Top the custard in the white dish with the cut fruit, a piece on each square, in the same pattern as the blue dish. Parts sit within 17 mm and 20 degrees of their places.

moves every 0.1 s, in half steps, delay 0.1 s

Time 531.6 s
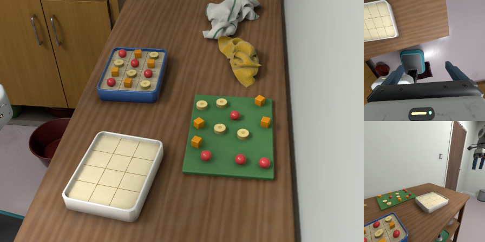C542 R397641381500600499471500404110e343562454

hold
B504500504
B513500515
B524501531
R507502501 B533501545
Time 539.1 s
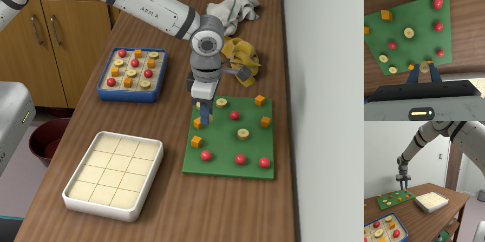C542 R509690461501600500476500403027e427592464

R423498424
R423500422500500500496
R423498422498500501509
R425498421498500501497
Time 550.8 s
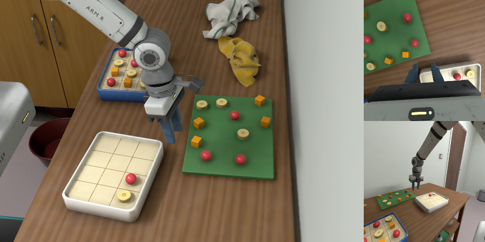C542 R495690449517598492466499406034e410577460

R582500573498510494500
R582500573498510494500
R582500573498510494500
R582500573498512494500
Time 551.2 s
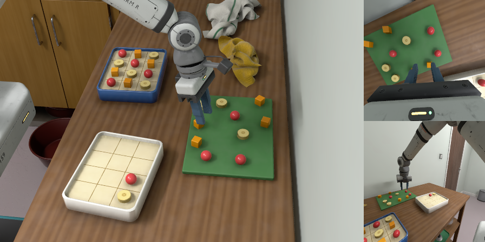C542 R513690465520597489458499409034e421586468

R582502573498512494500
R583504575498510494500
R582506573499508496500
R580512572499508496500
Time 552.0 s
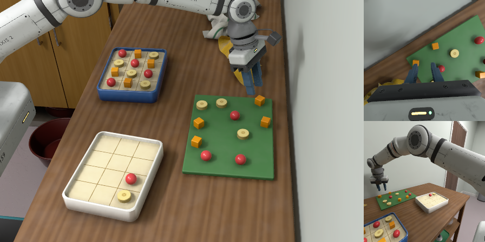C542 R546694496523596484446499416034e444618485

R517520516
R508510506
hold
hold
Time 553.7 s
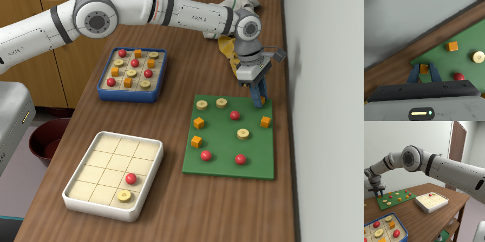C542 R551709500525596484448500415027e448631487

R500498500500500500497
hold
R500500500500500500497
hold
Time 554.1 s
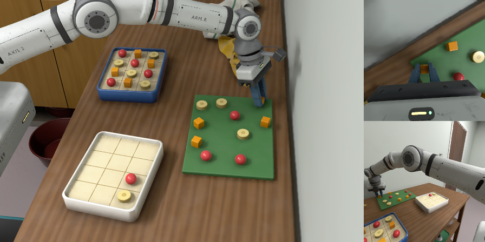C542 R551709500525596484448500415021e448631487

R498496501
R500478500500500500496
R497454497500500500509
R484428486500498500500
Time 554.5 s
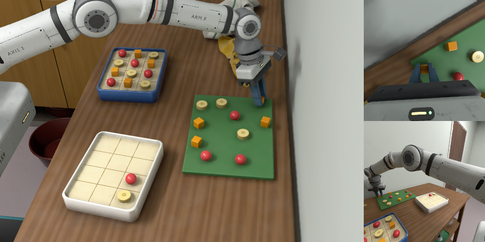C542 R550707500525596484448499415019e448630487

R465416472500494500500
R440430454500492500500
R422458441500492500500
R413480431500492500500
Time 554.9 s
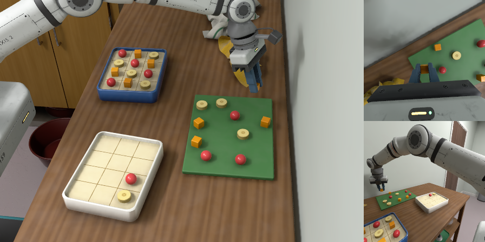C542 R543692494526595485451500413020e441612483

R410492429501490502500
R408498430501490502500
R408500430501490502500
R408500430501490502500
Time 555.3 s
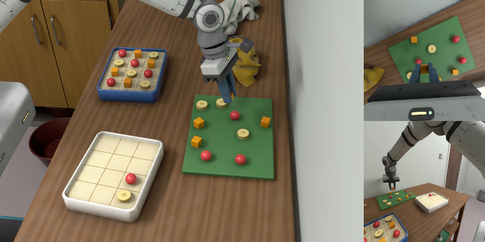C542 R525690479527595487457500410020e427591475

R410500429499490502500
R411500431498490501500
R411500431500490500500
R410500429501490502500
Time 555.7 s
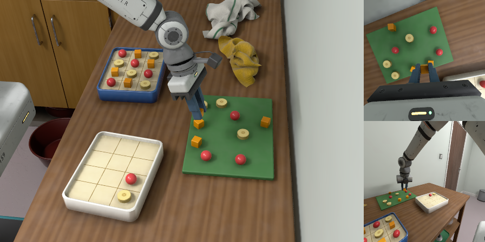C542 R506690463528595489464500407020e413580467

R410500429501490502500
R413504433500490500500
R416506434498492501500
R426510441499494502500
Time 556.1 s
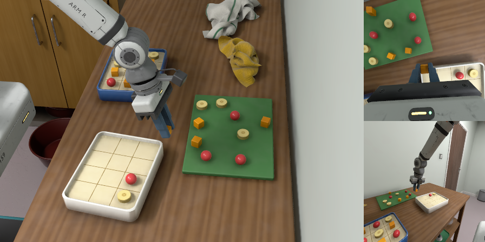C542 R486690448529595492472501404020e401572460

R442512454501496502500
R460512467
R474512480
hold
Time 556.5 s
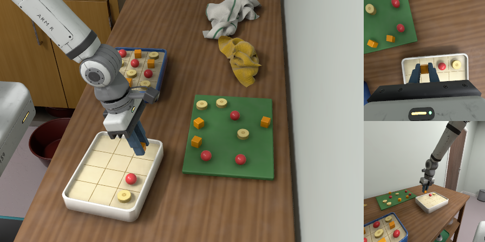C542 R473693438529596493475500403020e394569456

R498502499
R500500500
hold
R500502500
R501514502
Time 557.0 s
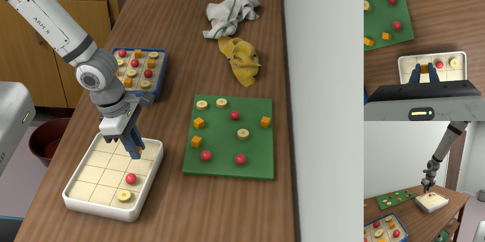C542 R472694437528596493475500403020e394569456

R501528502500498500500
R502538501
R502538501
R501530502
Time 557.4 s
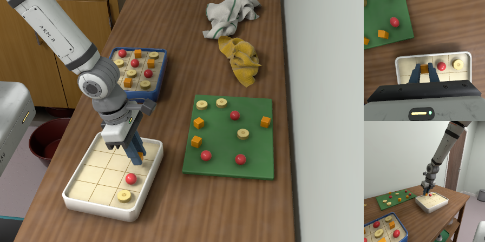C542 R472700437528596493476500403020e398571455

R498518501500500500510
R498508499500500500508
hold
R500500500
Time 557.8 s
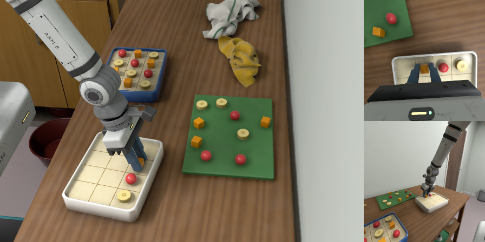C542 R472704437528596493476500403028e401573454

hold
hold
R500480500
R505460503500500500517
R524444512501500502500
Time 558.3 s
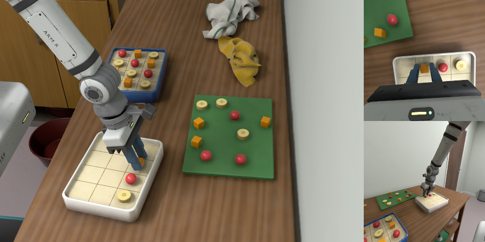C542 R472701437528596493476500403028e400572454

R550442524502500506500
R576460535503500510500
R588480542503500512500
R593494545503500512500
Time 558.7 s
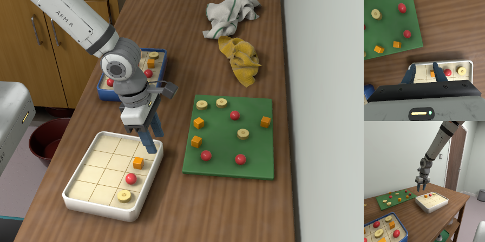C542 R484691443523597494476500403045e400572457

R594498547503500512500
R594502547504500514500
R595504544504500514500
R595506544504500514500
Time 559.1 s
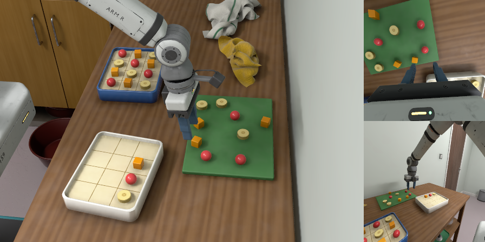C542 R505691453513599496476500403045e416582460

R593506545503500512500
R591512546503500512500
R586518541503500510500
R574524534504500507500
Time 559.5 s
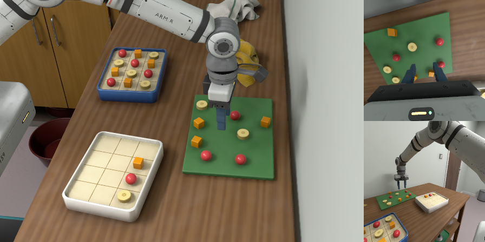C542 R524693463503600498476499403045e433598464

R557526526503500503500
R536524517501500502500
R519520509
R507510502
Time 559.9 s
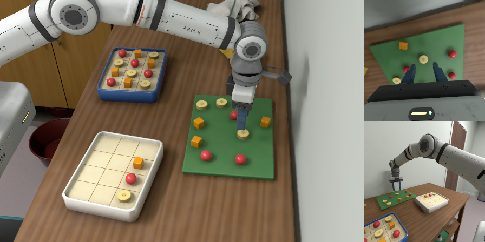C542 R535698468499600499476499403045e444616466

hold
R500498500
hold
R500502500
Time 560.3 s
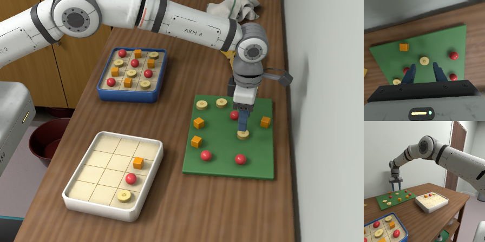C542 R535699468500600500475499403045e445618466

R499514498
R499528498
R499538498
R500540500500500500497
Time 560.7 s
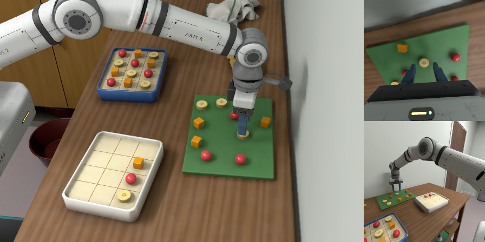C542 R535703468500600500475500403045e446619466

R498532501500500500496
R498520501
R498508501
R500502500500500500497
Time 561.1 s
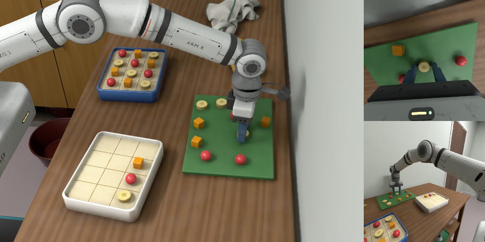C542 R535709468500600500475499403041e447621466

hold
R500498500500500500497
hold
R499498498500500500497
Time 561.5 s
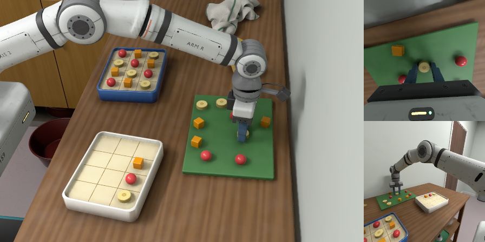C542 R535710468500600500475499403035e447622466

hold
R500500500500500500497
hold
R498496501
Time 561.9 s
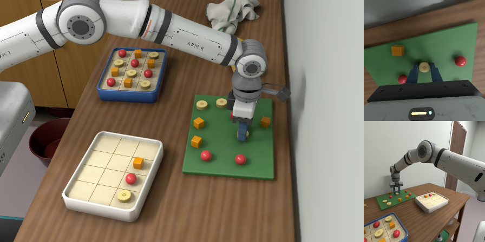C542 R535709468500600500475499403030e447622466

R500478500
R498454499502500499497
R480430495500500500496
R457418487500500500509
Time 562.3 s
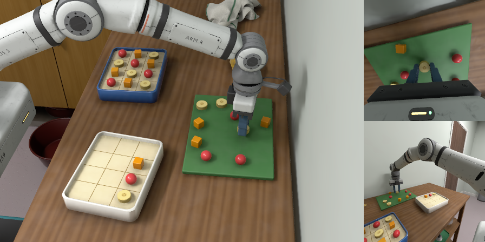C542 R535703468500600500475500403028e446619466

R428430480500500500497
R405454472500500500496
R394478469500500500509
R392492467
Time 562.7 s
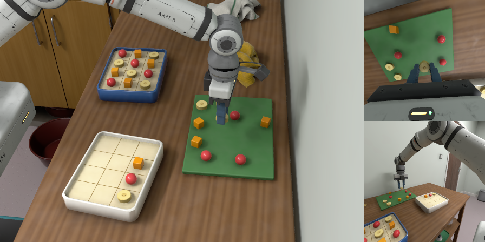C542 R518690463501600500476500403027e434599464

R390500468501500502497
R390500468
R390502468
R394506469499500502509
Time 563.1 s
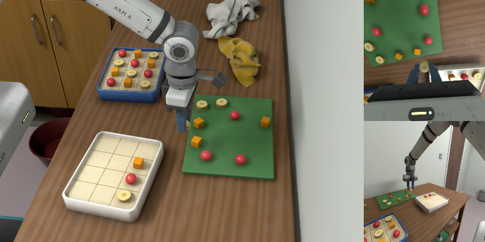C542 R495690456501600500476500403027e418583461

R410510473
R428512480
R451514487
R471512491500500500500
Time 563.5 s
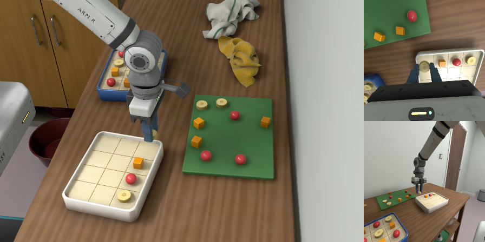C542 R477693450500600500476500403027e406575459

R488506495
hold
R500500500
hold
R500502500
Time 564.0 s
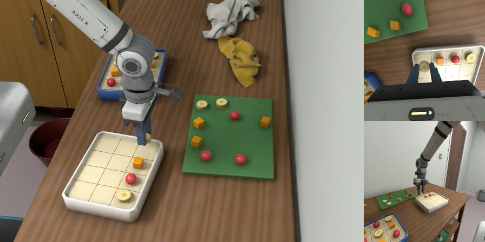C542 R474694449500600500476500403027e405574459

R500514500
R498528499
R498538499
R499540498
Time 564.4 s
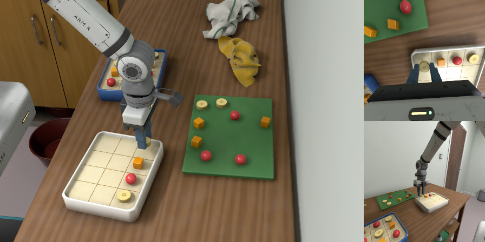C542 R474698449500600500476500403027e407575458

R500532500
R500520500500500500511
hold
hold
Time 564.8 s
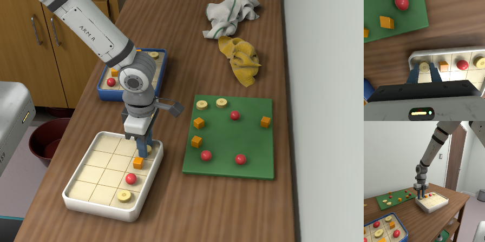C542 R474704449500600500476500403028e411578458

hold
R498500501
hold
hold
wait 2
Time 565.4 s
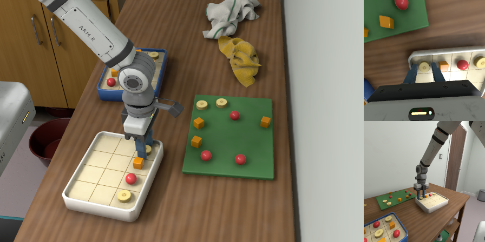C542 R474704449500600500476500403038e411578458

hold
R500480500
R504460501500500500497
R525444510499502498500
R551440519499504496500
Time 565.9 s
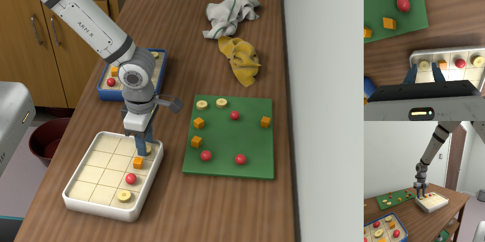C542 R474700449500600500476500403038e408576458

R578456526498504494500
R592476533498504492500
R601492535496506493500
R601498537495506491500
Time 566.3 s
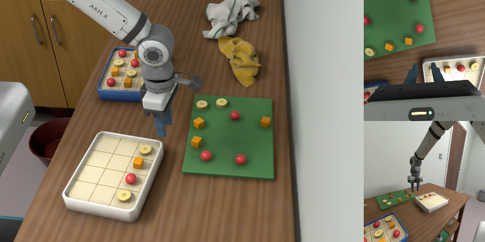C542 R489691455504600499473500404035e411578461

R601500537497506488500
R601500535497508488500
R603502536497508488500
R603502536497508488500
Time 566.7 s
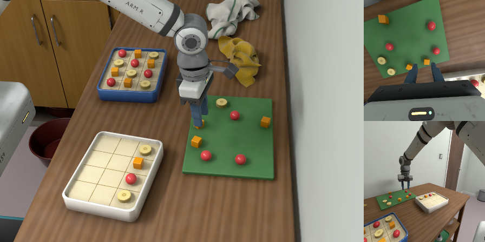C542 R511690462510599495467499405035e423588465

R601504537497506488500
R599506535497506490500
R596514534497506490500
R591520531497506490500
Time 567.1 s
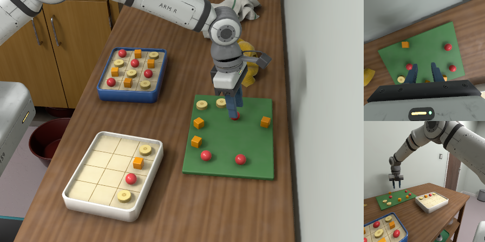C542 R533691471517598492462499407035e436602470

R576524527498504492500
R558528522498502494500
R536526511
R520518505
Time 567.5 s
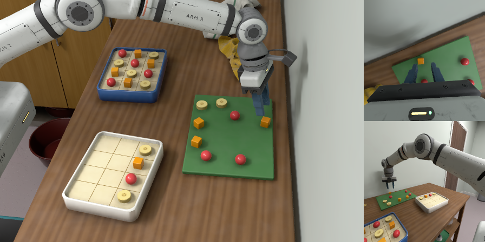C542 R549696477521597490459500409035e446620474

R507508502499500498500
hold
hold
R500498500
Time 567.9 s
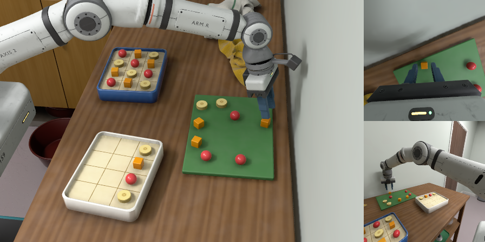C542 R552699477522597490459500409035e448624474

R500502500
R501514502
R499528502
R499538502
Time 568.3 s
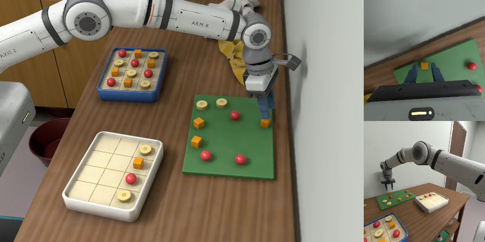C542 R552700477522597490459500409035e448625474

R498540501500498500497
R498532501500498500496
R500520500
R500508500500500500497
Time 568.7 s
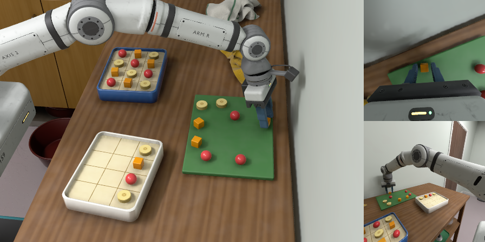C542 R552708478522597490460500408031e449627474

hold
R500500500500500500497
hold
R498498501500500500497
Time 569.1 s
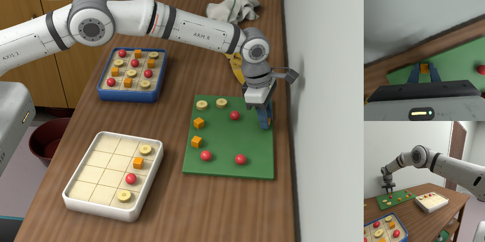C542 R552709478522597490460500408025e449628474

hold
R500498500500500500497
hold
hold
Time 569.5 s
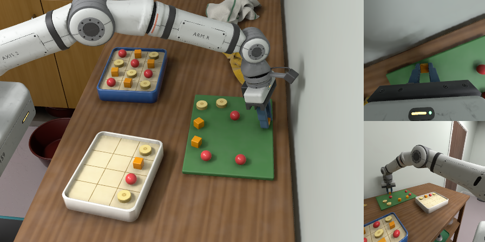C542 R552709478522597490460500408021e449628474

R500480500
R498458499
R485432492
R468420480500498500500
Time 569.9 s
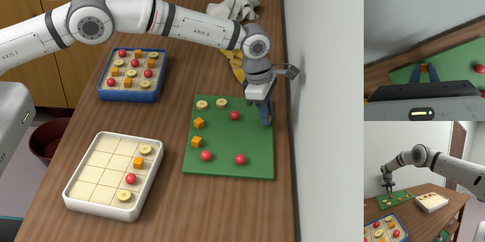C542 R552705478522597490460500408020e448626474

R443430466500496500500
R423454453500496500500
R412476445500496500500
R410490444500496500500
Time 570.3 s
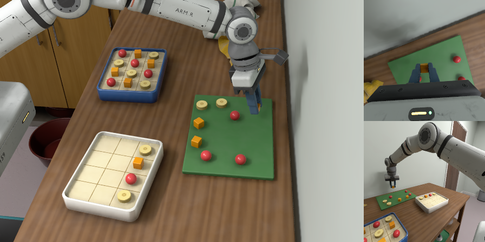C542 R541691471523597490462500407020e439606470

R408498444501496502500
R408500444501496502500
R410498444501496502500
R408498444501496502500
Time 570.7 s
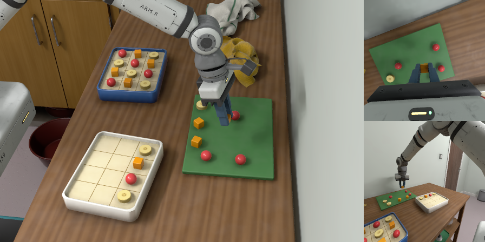C542 R521690459524597491465500406020e425590464

R408500444500496500500
R408500444500496500500
R410498444501496502500
R410498444499494502500
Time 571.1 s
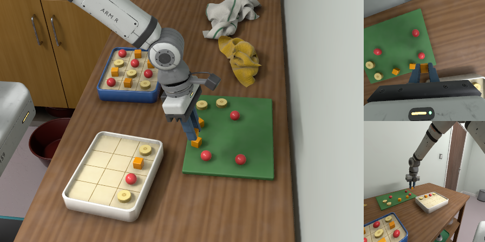C542 R502690446524597492468500405020e412579459

R410500444
R410500444500496500500
R410500444500496500500
R410502446501496502500
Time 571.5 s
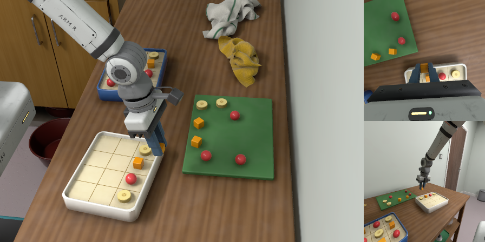C542 R482690434524597493472500404020e400572454

R413504447501496502500
R417506448
R428510456498498501500
R441512464
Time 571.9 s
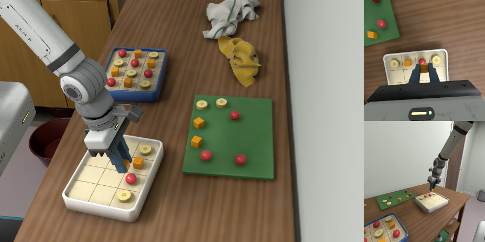C542 R464691422524597494474500403020e389568451

R462512475500498500500
R477512485
R490508494
R498502499
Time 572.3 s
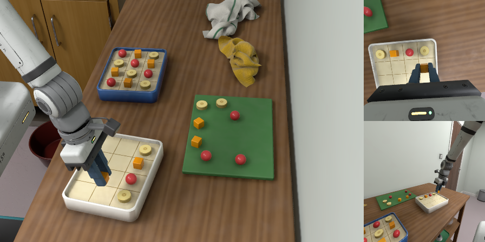C542 R454694416524597494476500403020e386567449

hold
hold
R498514501
R498528501
